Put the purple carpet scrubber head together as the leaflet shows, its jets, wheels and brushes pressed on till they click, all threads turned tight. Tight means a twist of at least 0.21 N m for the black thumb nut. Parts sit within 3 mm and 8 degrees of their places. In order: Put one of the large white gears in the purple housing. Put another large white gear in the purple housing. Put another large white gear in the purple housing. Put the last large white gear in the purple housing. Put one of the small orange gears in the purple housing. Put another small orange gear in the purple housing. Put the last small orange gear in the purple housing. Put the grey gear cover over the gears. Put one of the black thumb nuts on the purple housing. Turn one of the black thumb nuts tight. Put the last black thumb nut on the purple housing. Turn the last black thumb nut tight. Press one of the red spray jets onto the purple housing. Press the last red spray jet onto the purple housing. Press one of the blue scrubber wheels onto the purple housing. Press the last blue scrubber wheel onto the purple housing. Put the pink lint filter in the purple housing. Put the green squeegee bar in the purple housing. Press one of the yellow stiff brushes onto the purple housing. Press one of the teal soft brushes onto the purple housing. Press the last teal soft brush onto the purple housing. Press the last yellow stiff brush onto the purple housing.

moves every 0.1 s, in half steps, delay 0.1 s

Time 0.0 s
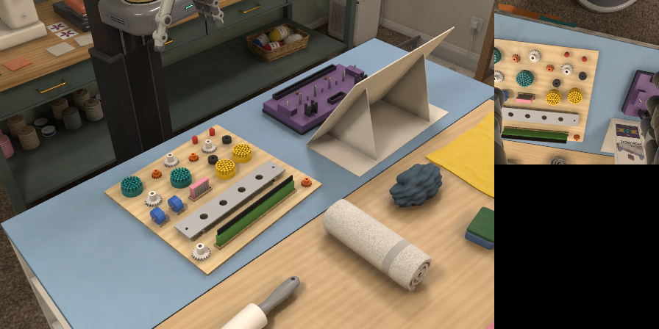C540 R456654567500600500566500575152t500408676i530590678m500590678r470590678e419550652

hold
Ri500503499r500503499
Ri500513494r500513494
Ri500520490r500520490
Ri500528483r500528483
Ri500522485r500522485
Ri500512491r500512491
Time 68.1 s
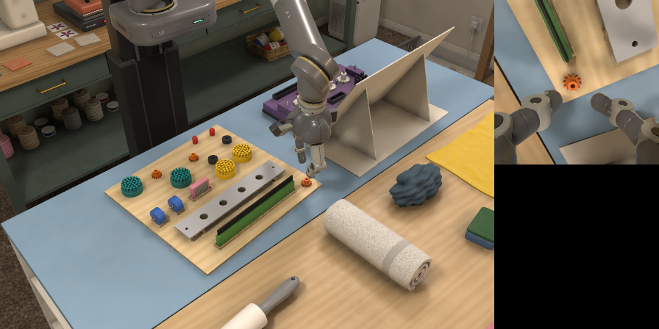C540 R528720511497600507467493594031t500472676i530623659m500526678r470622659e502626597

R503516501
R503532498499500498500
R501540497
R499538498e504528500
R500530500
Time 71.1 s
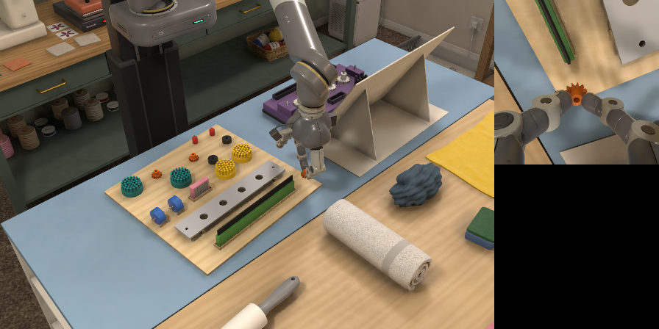C540 R529721510498600506467494594009t500483675i530607670m500515678r470601674e503629598

R502400515501496502500i500496503r500497501
R505410539
R511428566500496500500i500500499r500496501
R514448588500496500500i500503498r500497501
R515468599501496502500
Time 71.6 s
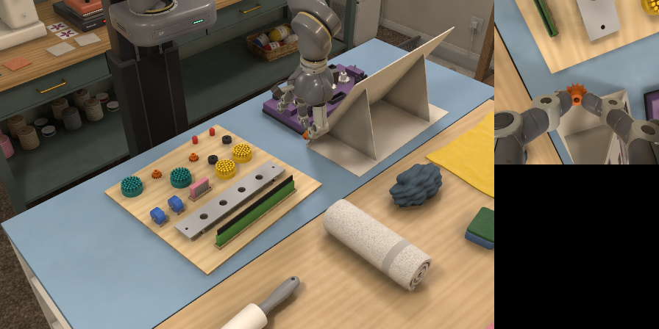C540 R530698521499600505464495593009t500483675i530603673m500515678r470595676e503612608

R515484604503494501500e519466594
R518488604503494501500
R519490606501496502500
R521490605501496502500
R522490604501494502500
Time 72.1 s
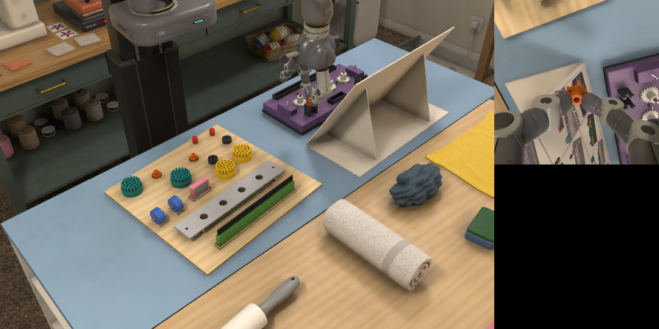C540 R535693550499600505460495591009t500483675i530605672m500515678r470594676e507601635

R526490602501494502500
R530488601501494502500
R535488598501494502500
R540490598503496501500e486490568
R541490597503496501500
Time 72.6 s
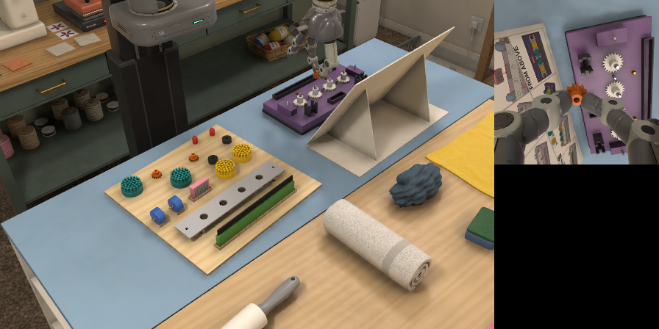C540 R543690578498600505455495589009t500483675i530606672m500515678r470594676e503594658

R545490595501494502500
R547488594500494500500
R547490594502496499500
R547498594502496499500
R543520588501494502500
